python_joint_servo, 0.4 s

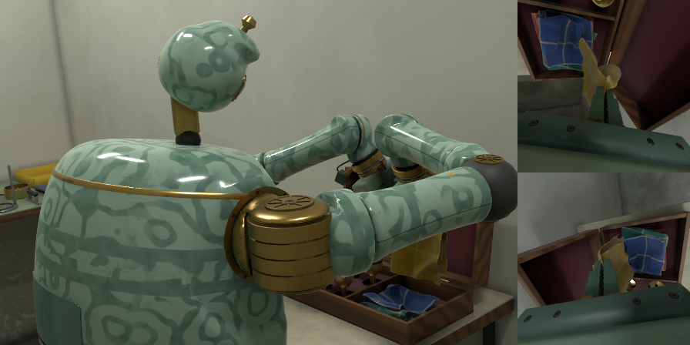R joints 103 16 -83 86 103 -109 13, 602 -43 197, 40 -1 -91, -91 -3 -40, 3. L joints 87 21 -62 91 97 -101 1, 602 24 199, 36 -35 -86, 92 2 38, 3. Torso joints 261. Base. Camera -365 -807 586, 58 79 -21, 80 -60 -8
right.servo_j([1.789, 0.279, -1.455, 1.510, 1.806, -1.904, 0.225])
right.gripper.move(0.003)
left.servo_j([1.510, 0.359, -1.088, 1.586, 1.685, -1.755, 0.015])
left.gripper.move(0.003)
torso.move(0.261)
base.move(0.000, 0.000, 0.000)

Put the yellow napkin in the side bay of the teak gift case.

right.servo_j([1.750, 0.278, -1.466, 1.535, 1.656, -1.843, 0.230])
right.gripper.move(0.006)
left.servo_j([1.456, 0.381, -1.079, 1.623, 1.548, -1.680, -0.040])
left.gripper.move(0.006)
